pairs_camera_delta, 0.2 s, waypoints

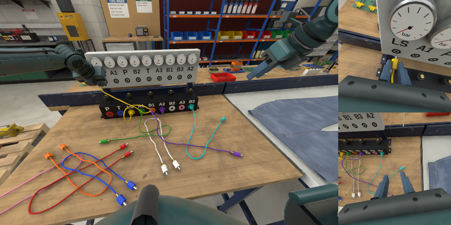R 305 -134 400, -20 35 92, 92 -26 30, 32. L -344 -148 575, -9 15 98, 99 -10 11, 18. Base. Camera 450, 0 -77 -63

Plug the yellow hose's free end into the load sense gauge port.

R: position x=+0 y=+0 z=+0 | L: position x=-1 y=-1 z=+5 rotation rx=+0.2 ry=+0.1 rz=+0.1 grip=-18 | base forward=+0 left=+0 turn_left=+0.0
